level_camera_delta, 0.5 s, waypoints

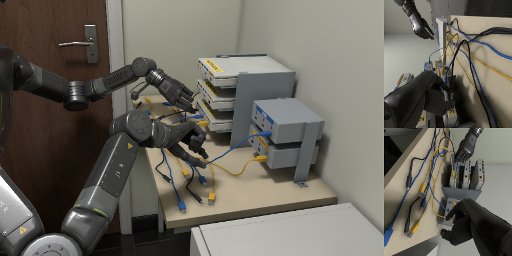R 47 468 742, 78 62 -10, 18 -7 98, 12, tips 15 27 125, 15 66 125, 6 43 74, -10 40 66, -21 39 59. L 19 496 1107, 78 60 14, -25 9 96, 7, tips 15 -31 124, 16 -63 125, 6 -44 74, -10 -40 66, -21 -39 59. Base. Camera 576, 2 46 89, 100 -4 0

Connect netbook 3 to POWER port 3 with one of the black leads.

R501501500500499500499t500500500i500500500m500500500r500500499l500500500 L498496496500500501501t500500500i500500501m500500500r500500500l500500501 B500500500
